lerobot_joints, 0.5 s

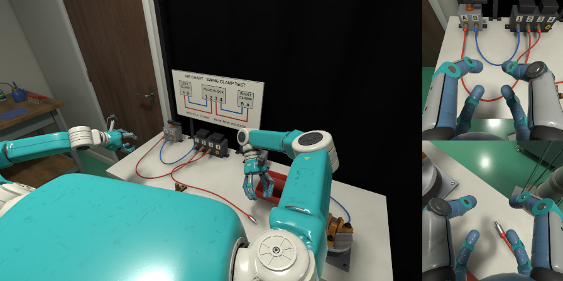R joints 90 37 -99 71 123 -112 -20, 403 -231 134, -68 -30 -67, 15 84 -52, 58, tips 0 -35 123, 36 0 123, 0 36 123, -36 0 123. L joints 34 86 -34 129 -135 45 10, 502 325 217, 80 -24 -55, 19 -77 61, 37, tips 0 25 123, 25 0 123, 0 -25 123, -25 0 123. Torso joints 489. Base. Camera -139 -228 719, 80 24 -55, 27 -96 -4
{"right_j1.pos": 90.0, "right_j2.pos": 36.7, "right_j3.pos": -98.7, "right_j4.pos": 71.2, "right_j5.pos": 123.0, "right_j6.pos": -111.8, "right_j7.pos": -20.3, "right_grip.pos": 46, "right_thumb_x.pos": 0.0, "right_thumb_y.pos": -35.4, "right_thumb_z.pos": 123.1, "right_index_x.pos": 35.8, "right_index_y.pos": 0.0, "right_index_z.pos": 123.0, "right_middle_x.pos": 0.0, "right_middle_y.pos": 35.7, "right_middle_z.pos": 123.2, "right_ring_x.pos": -35.9, "right_ring_y.pos": 0.0, "right_ring_z.pos": 122.9, "left_j1.pos": 33.7, "left_j2.pos": 85.8, "left_j3.pos": -34.1, "left_j4.pos": 129.4, "left_j5.pos": -134.7, "left_j6.pos": 45.2, "left_j7.pos": 9.9, "left_grip.pos": 29, "left_thumb_x.pos": 0.0, "left_thumb_y.pos": 24.9, "left_thumb_z.pos": 123.4, "left_index_x.pos": 25.3, "left_index_y.pos": 0.0, "left_index_z.pos": 123.2, "left_middle_x.pos": 0.0, "left_middle_y.pos": -25.5, "left_middle_z.pos": 123.3, "left_ring_x.pos": -25.3, "left_ring_y.pos": 0.0, "left_ring_z.pos": 123.4, "t1.pos": 488.7, "forward.pos": 0.0, "left.pos": 0.0, "turn_left.pos": 0.0}

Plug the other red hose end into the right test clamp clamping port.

{"right_j1.pos": 97.0, "right_j2.pos": 26.8, "right_j3.pos": -111.3, "right_j4.pos": 77.5, "right_j5.pos": 118.1, "right_j6.pos": -101.7, "right_j7.pos": -35.1, "right_grip.pos": 46, "right_thumb_x.pos": 0.0, "right_thumb_y.pos": -35.5, "right_thumb_z.pos": 123.1, "right_index_x.pos": 35.9, "right_index_y.pos": 0.0, "right_index_z.pos": 122.9, "right_middle_x.pos": 0.0, "right_middle_y.pos": 35.8, "right_middle_z.pos": 123.1, "right_ring_x.pos": -36.0, "right_ring_y.pos": 0.0, "right_ring_z.pos": 122.8, "left_j1.pos": 33.5, "left_j2.pos": 85.6, "left_j3.pos": -34.0, "left_j4.pos": 129.3, "left_j5.pos": -134.8, "left_j6.pos": 45.4, "left_j7.pos": 9.8, "left_grip.pos": 29, "left_thumb_x.pos": 0.0, "left_thumb_y.pos": 25.0, "left_thumb_z.pos": 123.4, "left_index_x.pos": 25.5, "left_index_y.pos": 0.0, "left_index_z.pos": 123.1, "left_middle_x.pos": 0.0, "left_middle_y.pos": -26.0, "left_middle_z.pos": 123.5, "left_ring_x.pos": -25.3, "left_ring_y.pos": 0.0, "left_ring_z.pos": 123.7, "t1.pos": 489.3, "forward.pos": 0.0, "left.pos": 0.0, "turn_left.pos": 0.0}
